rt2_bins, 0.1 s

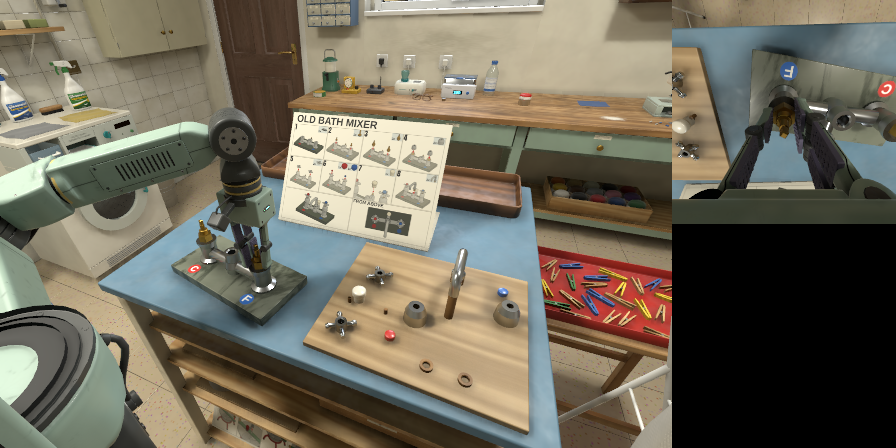R 610 97 101, 0 0 -100, 3 100 0, 25. Base. Camera 216 -256 508, 76 35 -56, 40 -92 -4

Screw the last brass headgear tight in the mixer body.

0 128 128 128 128 128 116 255 128 128 128
